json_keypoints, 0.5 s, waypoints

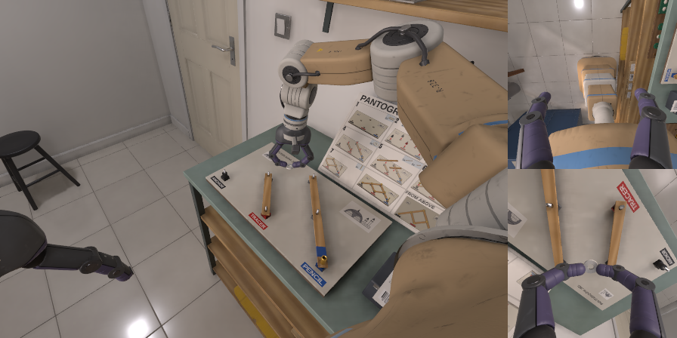R 437 -490 141, 1 0 -100, 71 70 1, 14, tips 0 -18 130, 0 13 131. L 284 48 350, -1 0 -100, 0 -100 0, 126, tips 0 75 146, 0 -74 147. Base. Head -40 42. Camera 83 -57 634, 56 -48 -67, -64 -77 0
{"right": {"points": [435.9, -489.7, 261.0, 425.2, -501.8, 140.9, 449.4, -477.7, 141.2], "thumb": [0.0, -18.0, 130.3], "index": [0.0, 12.7, 131.3]}, "left": {"points": [285.0, 47.7, 470.4, 284.0, -24.9, 350.1, 283.7, 121.2, 350.7], "thumb": [0.0, 74.5, 146.0], "index": [0.0, -74.0, 146.6]}, "base": [0.0, 0.0, 0.000], "head": [-0.699, 0.735]}

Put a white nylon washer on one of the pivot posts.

{"right": {"points": [435.5, -489.7, 261.2, 429.8, -496.8, 141.1, 444.0, -482.7, 141.3], "thumb": [0.0, -14.8, 128.8], "index": [0.0, 7.2, 127.6]}, "left": {"points": [284.5, 47.7, 470.5, 283.5, -24.9, 350.3, 283.2, 121.2, 350.8]}, "base": [57.6, 0.8, 0.002], "head": [-0.698, 0.735]}
